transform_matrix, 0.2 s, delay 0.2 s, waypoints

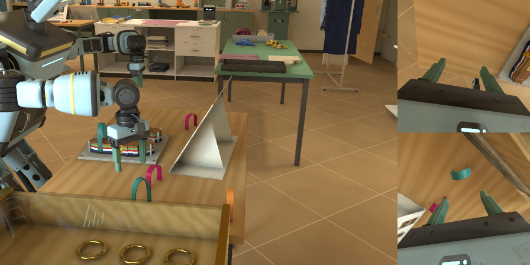R 586 -433 139, 1 1 -100, -63 -77 -1, 75. L 401 348 158, 1 -1 -100, 2 -100 1, 81. Base. Camera 902 -1458 636, -11 93 -35, 99 12 2
right matrix: 0.774 -0.633 0.010 0.586 -0.634 -0.774 0.006 -0.433 0.004 -0.011 -1.000 0.139; gripper: 0.075
left matrix: 1.000 0.017 0.008 0.401 0.017 -1.000 -0.013 0.348 0.007 0.013 -1.000 0.158; gripper: 0.081
base: 0.000 0.000 0.000

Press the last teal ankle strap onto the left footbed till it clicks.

right matrix: 0.774 -0.633 0.010 0.589 -0.633 -0.774 0.006 -0.437 0.004 -0.012 -1.000 0.133
base: 0.001 0.000 0.000
